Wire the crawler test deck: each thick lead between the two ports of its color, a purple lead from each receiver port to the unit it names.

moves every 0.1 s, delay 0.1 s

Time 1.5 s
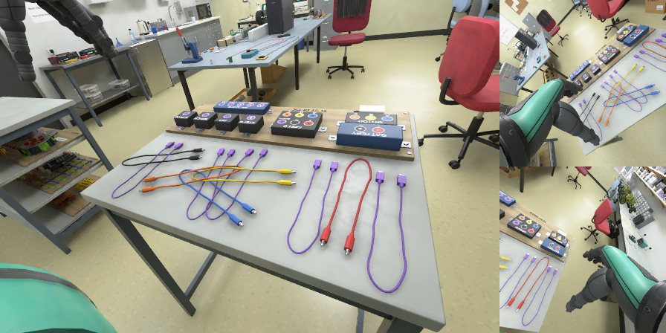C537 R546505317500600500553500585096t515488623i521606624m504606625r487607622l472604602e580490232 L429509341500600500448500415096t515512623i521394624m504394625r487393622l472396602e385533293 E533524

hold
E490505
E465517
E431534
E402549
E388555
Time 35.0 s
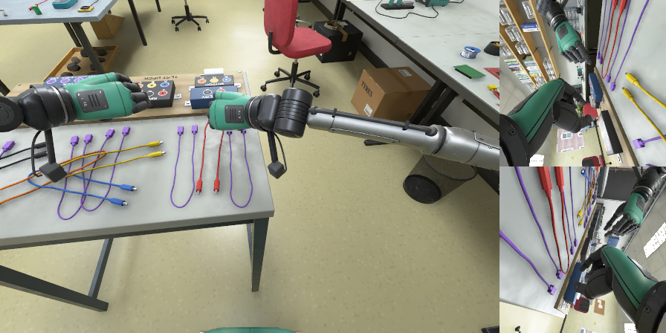C551 R480588361488557581401495489013t515527624i515566625m506544575r490540566l478539560e587551290 L435578357498556583402514488012t515473624i515434625m506456575r490460566l479461560e373557243 E500540

L529529505500499505500
L523524503
L516517503500500501500
L511512502
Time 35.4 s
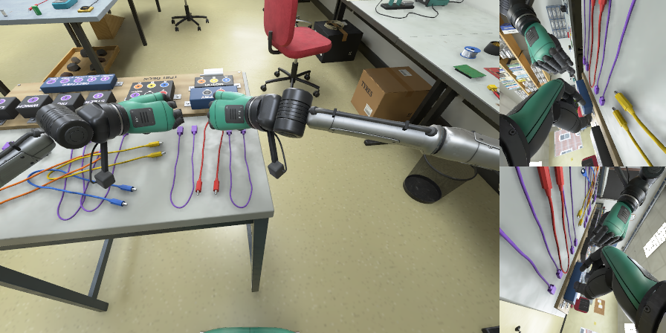C551 R480588361488557581401495489013t515527624i515566625m506544575r490540566l478539560e586551290 L447590361492556582401505487012t515473624i515434625m506456575r490460566l479461560e381569250 E500540

L506505501
hold
L500500500
hold
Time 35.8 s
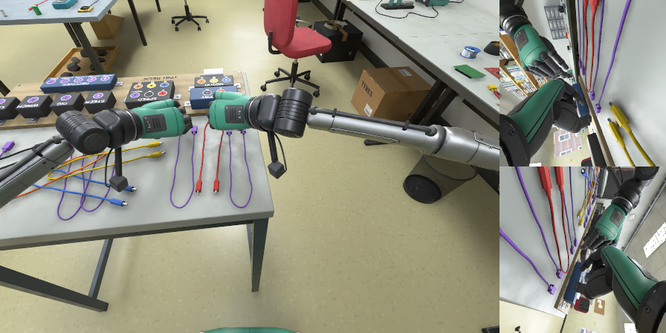C551 R480588361488557581401495489013t515527624i515566625m506544575r490540566l478539560e586551290 L450593361492557582401505487012t515473624i515434625m506456575r490460566l479461560e383571252 E500540

hold
L500504500t500498500i500502500
L499510501t501492498i501508498m500500498r500500498l500500499
L499515502500501499500t500497499i500503499m500500499r500500499l501500500
L499516502t500501500i500499500m500500501r500500501
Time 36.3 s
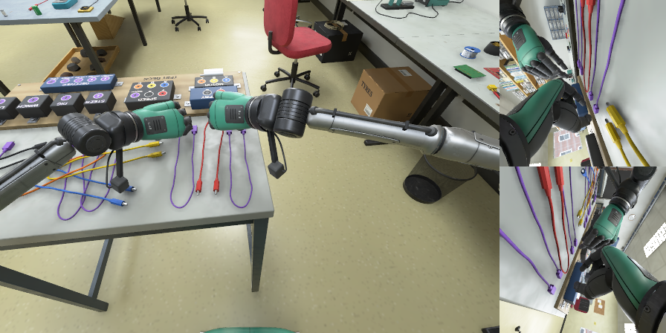C551 R480588361488557581401495489013t515527624i515566625m506544575r490540566l478539560e586551290 L450595362492557582401505487009t515470624i515437625m506456574r490460566l479461559e383572252 E500540

L499514501m500500501r500500501l500500501
L500511500
L500506499t500501501
Lt502501501
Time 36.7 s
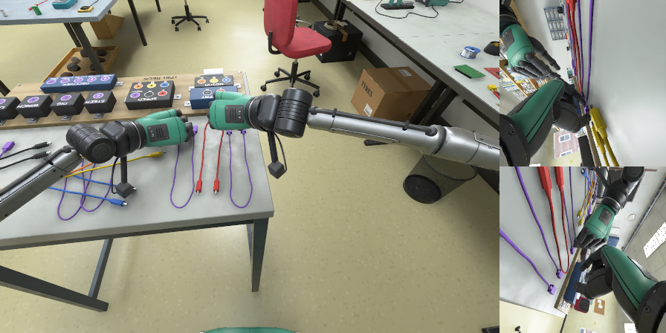C551 R480588361488557581401495489013t515527624i515566625m506544575r490540566l478539560e586551290 L450601362493556582401506488009t513470623i515436625m506456574r490460566l479461560e384573251 E500540

Lt502498500i500502500l500500499
Lt503493499i501507499m500500497r500500498l501500498
Lt503491498i501509498r500500497l501500497
Lt503487496i502513496m500500497r500500497
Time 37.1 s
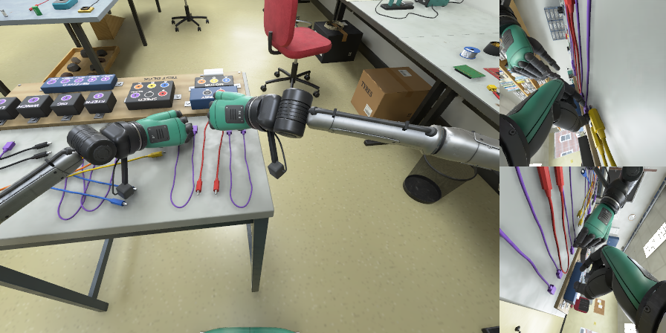C551 R480588361488557581401495489013t515527624i515566625m506544575r490540566l478539560e586551290 L450601362493556583401506488006t513467624i515437625m506456573r490460565l479461559e384573251 E500540

Lt503487496i502515495m500500497r500500497l501500497
L499504500i503516495m500500497r500500497
Lm500500497r500500497l501500498
Lm500500497r500500497l500500498
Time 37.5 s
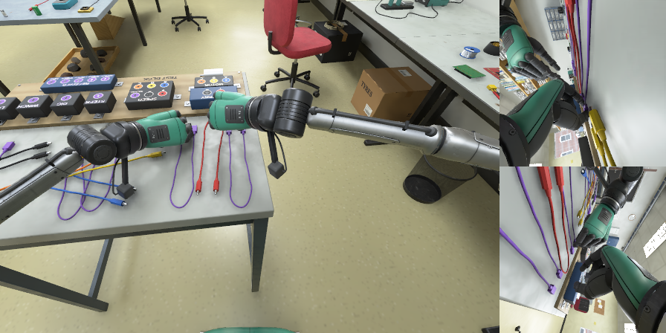C551 R480588361488557581401495489013t515527624i515566625m506544575r490540566l478539560e586551290 L450601362494556583401506488000t514463623i515439625m507456569r490460561l479461555e384573251 E500540

Lt502489496m500500497l500500498
Lt502488496m500500497r500499497l500500498
L498503500
Li503516494m500500497l500499499
hold
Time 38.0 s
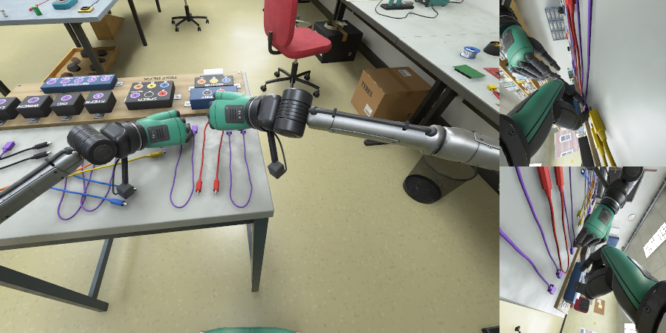C551 R480588361488557581401495489013t515527624i515566625m506544575r490540566l478539560e586551290 L450600362494556583401506488000t514463623i516439625m507456565r491460558l479461553e384573251 E500540

L498500500m500499498r499499499l500499499
R500500500 L498492500
R497500500 L495485499
R491500501 L489478499t502490497i502513496r500498499l500499499
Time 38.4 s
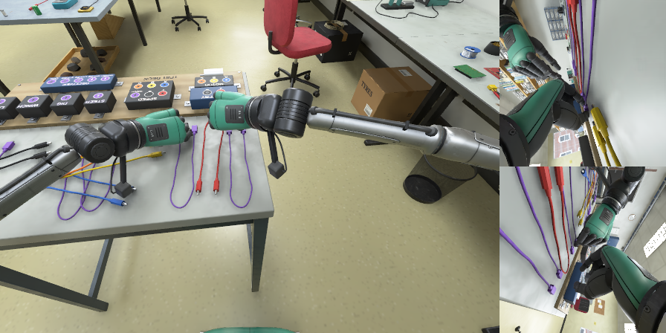C551 R480588361488557581401495489013t515527624i515566625m506544575r490540566l478539560e586551290 L450599362493557582401506488001t514463623i516440625m507455563r490459557l479460552e384573251 E500540

R482500501 L479482497t501495499i500508498
R473500501 L470488496t501497499i500506498
R466501501 L466496496i500506498
R461502502 L468499497t502495499m500500501
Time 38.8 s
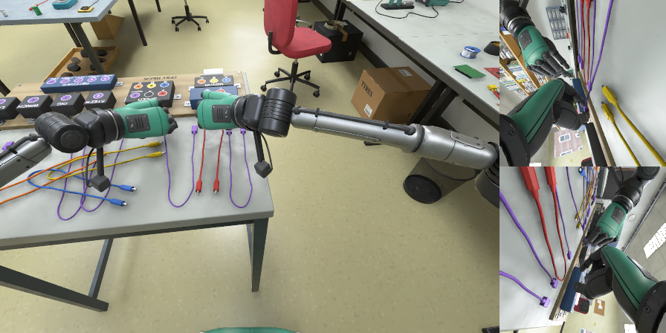C551 R472588361488557581401495489013t515527624i515566625m506544575r490540566l478539560e581553292 L440593361493557582401506488002t514465624i516440625m507455563r490457556l478459551e379566249 E500540

R464507502501499500500 L475500498i501505499l500500501
R472514501 L482500498
R484518500 L489500498
R492515500 Lt500493498i500506498r500500501
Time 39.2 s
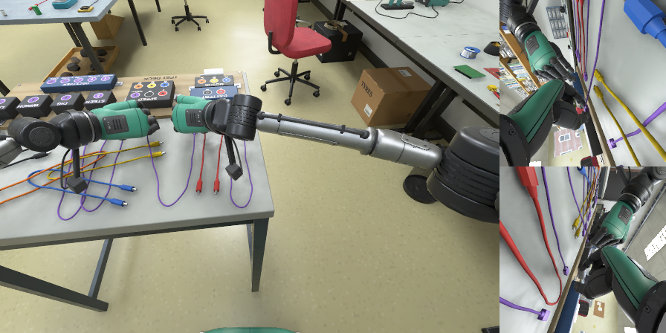C551 R460591362487557581401495488013t515527624i515566625m506544575r490540566l478539560e569556296 L432593360493557582401506488003t515465624i516440625m507455563r490457556l478459551e375560244 E500540

R498510500
R500505500
hold
hold
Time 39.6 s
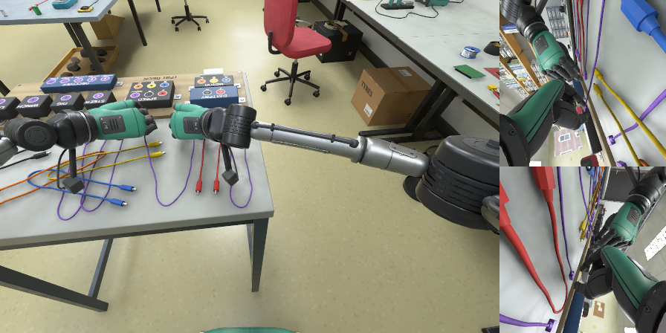C551 R458595362487556582401495488013t515527624i515566625m506544575r490540566l478539560e566559295 L430593360493557582401506488002t514465624i516440625m507455563r490457557l478459552e374559244 E500540

hold
R500503502500498500500t501504499i500497499
R500506504499497500500t501509498i501492498m500500498r500500498l500500499
R500509504t500503500i500498500m500500499r500500499l501500500
R500511502t500507499i500494499m500500498r500500498l501501499
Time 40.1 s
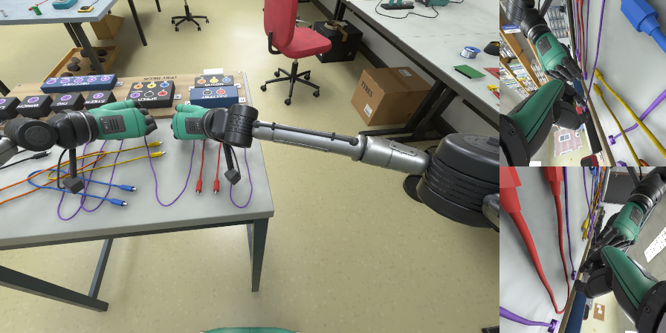C551 R458597362485557581401495486008t515531624i516563625m506544574r490540566l478539559e566559295 L430593360493557582401506488002t514465624i516440625m507455563r490457557l478459552e374559244 E500540

R500510500t501511497i501490497m500500497r500500497l501500497
R500508500t500496501i499503501m500500501r500500501l500500501
Rt500493501i499505501
Rt501492502i499506502r500500502l500500502
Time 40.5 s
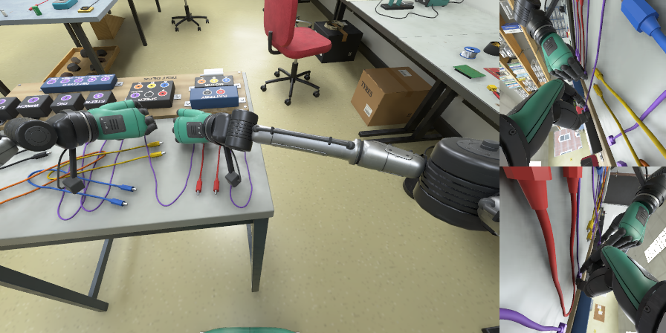C551 R457600363485557581401494485003t513534623i516561625m506543572r490540564l479539558e565560295 L430593360493557582401506488002t514465624i516440625m507455563r490457557l478459552e374559244 E500540

Rt502493501i499505501r500500501
Rt503494502i499505501
R501504501t504495501
Rt503504501i501495500
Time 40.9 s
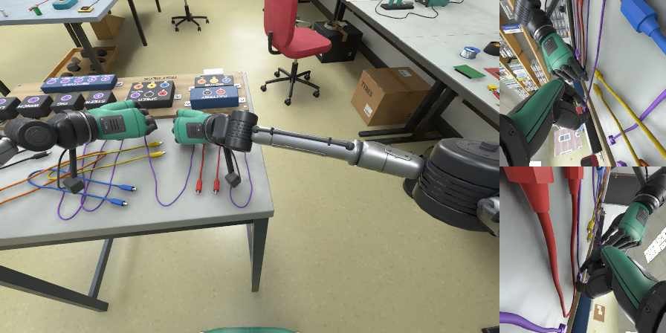C551 R457600363484557581401494485011t512529624i515566626m506544574r490540566l479539560e565560295 L430593360493557582401506488002t514465624i516440625m507455563r490457557l478459552e374559244 E500540

Rt503506500i501493500
Ri501492499
Rt503508499i501490499
Ri501490499
